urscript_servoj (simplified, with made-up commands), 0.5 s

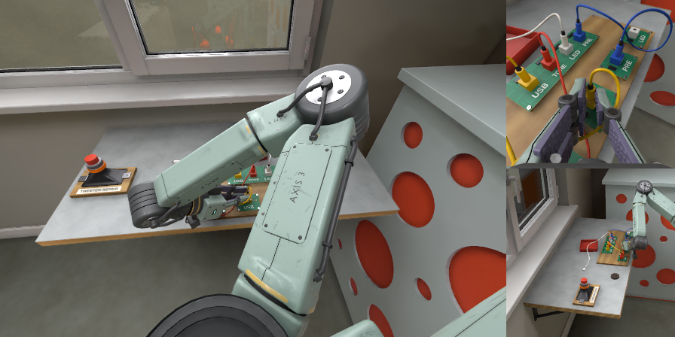R joints 55 116 -105 142 -104 115 -20, 566 -142 56, 18 -82 -54, -98 -22 0, 11. Torso joints 577. Camera 230 -32 528, 64 -27 -72, -39 -92 0
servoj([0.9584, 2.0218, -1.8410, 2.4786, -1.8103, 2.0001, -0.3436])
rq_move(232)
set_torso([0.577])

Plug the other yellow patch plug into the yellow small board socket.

servoj([0.9539, 2.0182, -1.8449, 2.4786, -1.8106, 2.0004, -0.3384])
rq_move(204)
